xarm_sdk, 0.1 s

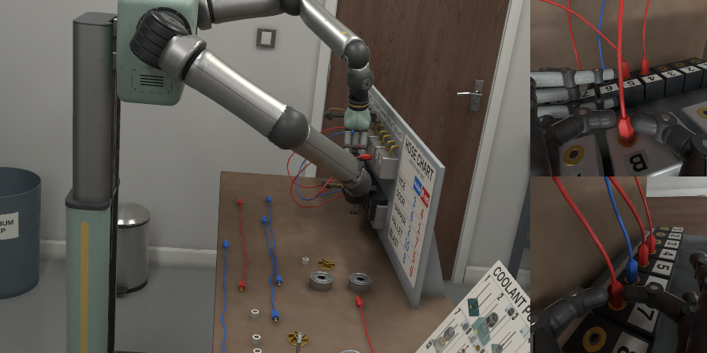R 643 105 88, 17 86 -47, 0 48 88, 12, tips 0 -19 129, 23 78 145, 0 10 130, -23 77 145. L 636 142 216, 12 24 -96, 18 95 26, 12, tips 0 20 127, 23 -87 141, 0 -10 128, -23 -78 145. Base. Camera 236 -1805 818, 7 94 -34, 100 -4 9
right.set_servo_cartesian([643.3, 105.3, 88.3, 118.3, 5.0, 171.3])
right.set_gripper_position(78)
right.move_thumb(0.0, -19.1, 129.3)
right.move_index(23.0, 78.0, 145.0)
right.move_middle(0.0, 10.2, 130.0)
right.move_ring(-23.0, 77.4, 145.1)
left.set_servo_cartesian([635.9, 142.2, 215.8, 164.8, 4.0, 168.0])
left.set_gripper_position(83)
left.move_thumb(0.0, 20.0, 127.2)
left.move_index(23.0, -87.3, 141.0)
left.move_middle(0.0, -10.1, 128.4)
left.move_ring(-23.0, -77.8, 144.9)
base.move(0.0, 0.0, 0.0)

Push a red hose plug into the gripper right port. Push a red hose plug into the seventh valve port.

right.set_servo_cartesian([633.6, 75.8, 95.1, 118.4, 4.9, 171.3])
right.set_gripper_position(175)
right.move_thumb(0.0, -26.1, 128.3)
right.move_index(23.0, 91.0, 138.0)
right.move_middle(0.0, 21.2, 130.0)
right.move_ring(-23.0, 90.4, 138.1)
left.set_servo_cartesian([607.9, 135.5, 235.8, 164.8, 4.0, 167.9])
left.set_gripper_position(172)
left.move_thumb(0.0, 26.0, 129.2)
left.move_index(23.0, -95.3, 135.0)
left.move_middle(0.0, -20.1, 129.4)
left.move_ring(-23.0, -89.8, 137.9)
base.move(-0.3, 0.0, 0.0)
